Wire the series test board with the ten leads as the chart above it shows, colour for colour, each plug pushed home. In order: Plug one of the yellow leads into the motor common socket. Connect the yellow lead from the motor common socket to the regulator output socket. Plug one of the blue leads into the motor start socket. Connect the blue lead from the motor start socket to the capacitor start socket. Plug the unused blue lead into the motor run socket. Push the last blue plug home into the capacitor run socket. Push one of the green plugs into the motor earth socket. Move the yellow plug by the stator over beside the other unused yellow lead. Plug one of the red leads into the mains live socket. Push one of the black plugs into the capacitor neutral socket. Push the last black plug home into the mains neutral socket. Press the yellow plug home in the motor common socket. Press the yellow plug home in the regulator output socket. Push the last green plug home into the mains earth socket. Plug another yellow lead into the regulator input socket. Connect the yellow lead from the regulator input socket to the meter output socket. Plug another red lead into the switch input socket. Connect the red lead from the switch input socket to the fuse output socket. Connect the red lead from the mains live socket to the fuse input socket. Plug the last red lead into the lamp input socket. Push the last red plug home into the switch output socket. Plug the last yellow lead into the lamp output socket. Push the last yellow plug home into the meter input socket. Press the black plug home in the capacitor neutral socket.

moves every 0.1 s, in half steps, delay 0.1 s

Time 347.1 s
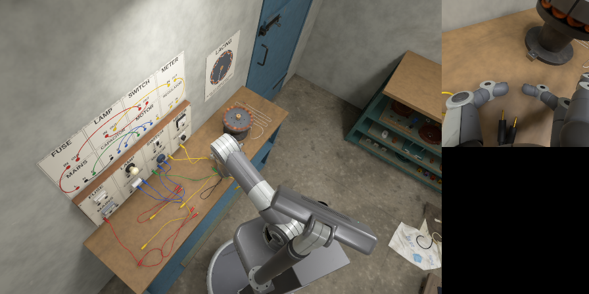C558 R533887481498564577598486515024t500475658i530625657m500522660r470625657e525749400

R482500475489524500500
R484500470489524500500
R488502470494516500500
R495504472
R501506476497502499500
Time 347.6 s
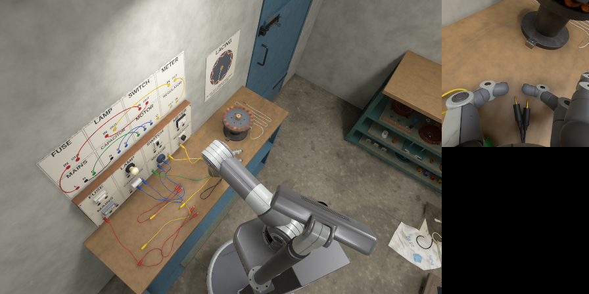C558 R529888473510570571599487499024t500475658i530625657m500522660r470625657e517747391

R504504477
R505502479
R503500481
R503500481
R502500482
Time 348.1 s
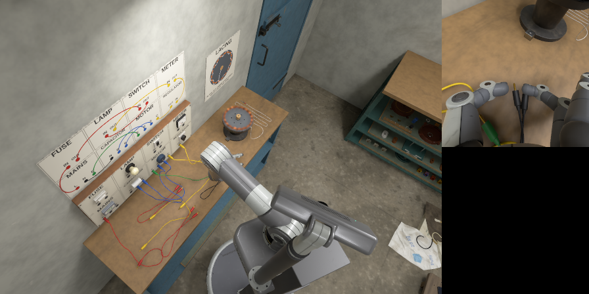C558 R530888467511570570599487498024t500475658i530625657m500522660r470625657e516746389

R502502484
R502502484
R504500483
R502498484
R502500484
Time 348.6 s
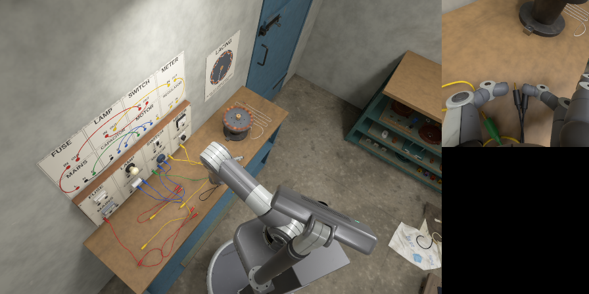C558 R531888463511570570599487498024t500475658i530625657m500522660r470625657e515745387

R505502485
R504500488
R503500490
R502500493
hold
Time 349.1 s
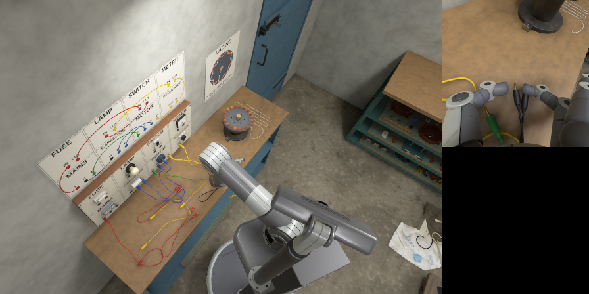C558 R532889459511570570599487498024t500475658i530625657m500522660r470625657e515745386

hold
hold
hold
hold
hold
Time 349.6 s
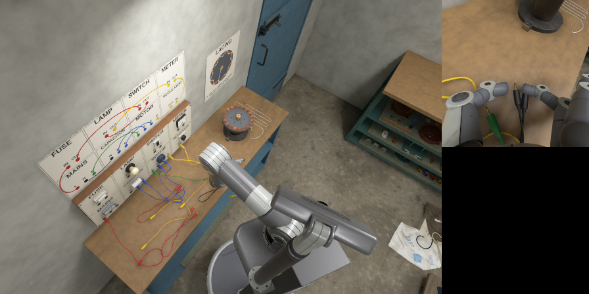C558 R532889459511570570599487498024t500475658i530625657m500522660r470625657e515745386

hold
hold
hold
hold
hold
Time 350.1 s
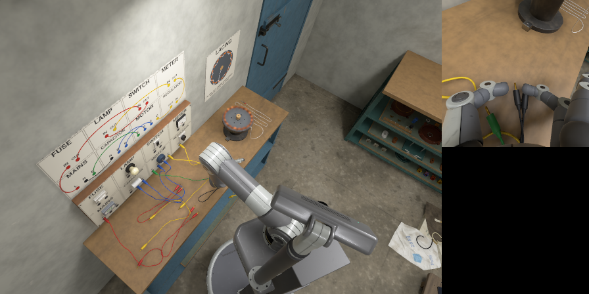C558 R532889459511570570599487498024t500475658i530625657m500522660r470625657e515745386

hold
R500494500t500503500m500497500
R501488502t500502499i500499500m500497499r500499500
R502482499503500501500t500506497i500497503m500489495r500497503
R505480496503498501500t500511494i500493506m500482490r500493506
R508486488504494500500t500501500i500501499m500499500r500501499
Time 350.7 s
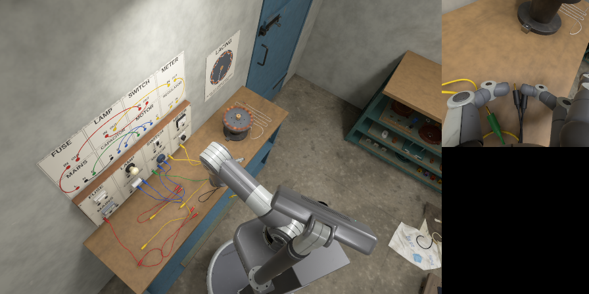C558 R532886459511570571599487498017t500478657i530623658m500518658r470623658e515743386

R515494479507492502500t500498502m500508505
R516496474510492503500r500505496
R515496473510492503500m500505503r500505496
R517498472508492503500i500505496r500504496
R518498474508492503500
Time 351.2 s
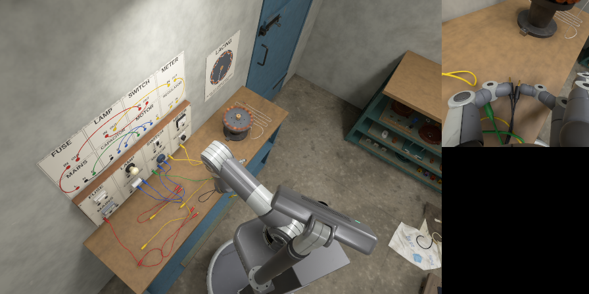C558 R535884454504565576599489504016t500480658i530620661m500519660r470623659e516742386

R514498480508494503500r500502498
R507498484505494502500r500504496
R503500492
hold
hold
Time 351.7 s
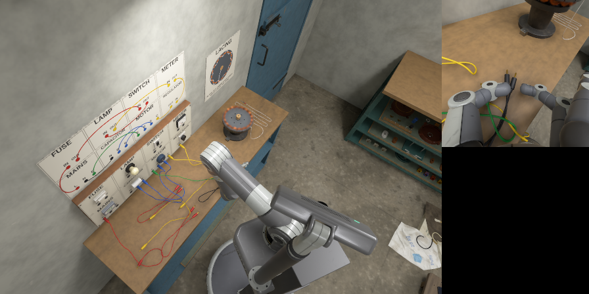C558 R538883449499562579599491509017t500479657i530625657m500519660r470622660e516745388

hold
R501504504
R503510507500498500500
R502514506e494518502
R501514504
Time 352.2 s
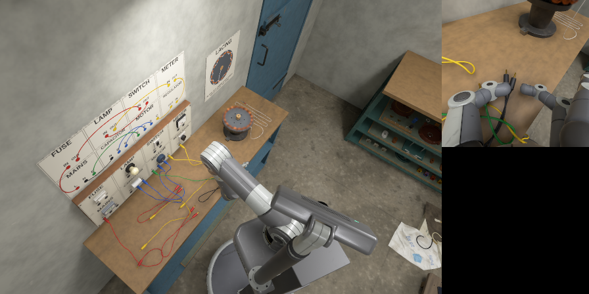C558 R539885450498562579599491510017t500479658i530625657m500519660r470622660e516746389

R499514503
R500514504
R501512504
R501510502
R501510502
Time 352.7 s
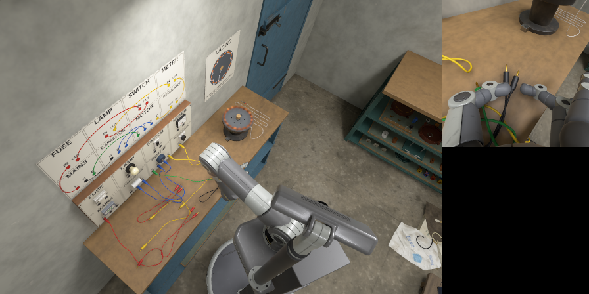C558 R539888450498561579599491510016t500479657i530625657m500519660r470622660e515750389

R501508502t500499501
R500506500
R500508500
hold
Rt500498502
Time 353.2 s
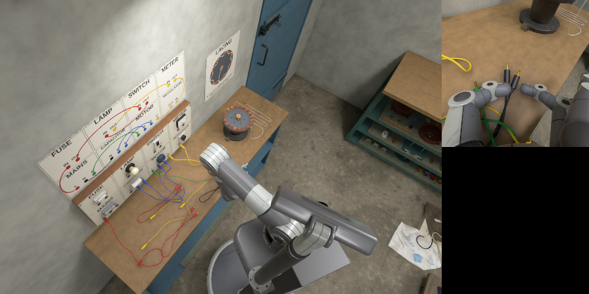C558 R539889451497562579599492510016t500480657i530625657m500519660r470622660e515751390

R500506500
hold
Rt500498503
Rt500502502m500496500r500503497
Rt500504501m500495500
R500506500501500497500m500495500
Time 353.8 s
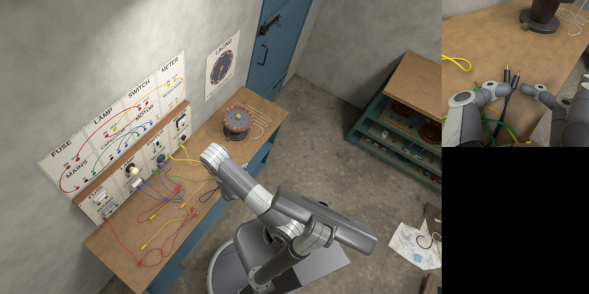C558 R539889450497562579599492510015t500480657i530625657m500518660r470622660e515751390

Rt500503501m500495500
R503506501t500503501m500495500
Rt500501499i500499501m500495497r500503497
Rt500503498i500497503m500493496r500501499
Ri500496504m500492495r500499500
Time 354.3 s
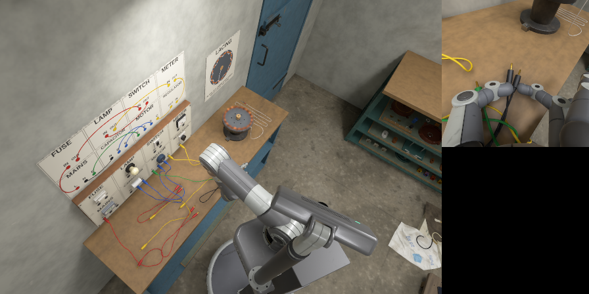C558 R538889450497561579599491510006t500484658i530625657m500513661r470621660e515751390

Rt500504498i500496504m500492496
R503498501t500505498i500496503m500491495r500500499
R503490501r500502498
R503482501t500506498i500499501m500490495r500503498
R500482500t500507497i500501499r500503498
